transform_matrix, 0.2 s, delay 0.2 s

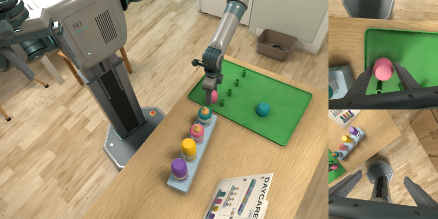R 338 -216 545, 0 0 -100, -50 -87 0, 128. L 454 302 28, 0 0 -100, -43 90 0, 69. Base. Camera 946 -227 998, -51 26 -82, 63 76 -14
right matrix: 0.866 -0.500 0.003 0.338 -0.500 -0.866 0.004 -0.216 0.000 -0.005 -1.000 0.545; gripper: 0.128
left matrix: -0.904 -0.427 0.002 0.454 -0.427 0.904 0.003 0.302 -0.003 0.002 -1.000 0.028; gripper: 0.069
base: 0.000 0.000 0.000

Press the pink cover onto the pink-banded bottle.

right matrix: 0.866 -0.500 0.002 0.339 -0.500 -0.866 0.003 -0.216 0.000 -0.004 -1.000 0.545
left matrix: -0.904 -0.427 -0.001 0.454 -0.427 0.904 0.002 0.302 0.000 0.003 -1.000 0.028; gripper: 0.062
